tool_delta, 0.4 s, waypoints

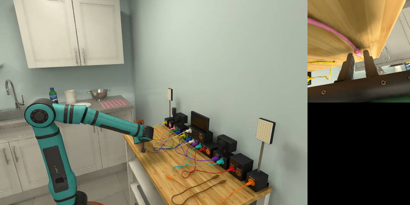R -119 602 1094, -28 65 71, -93 -1 -37, 22. Camera 1482, -1 27 96, 100 3 0

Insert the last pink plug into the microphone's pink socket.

R503500503500500500478
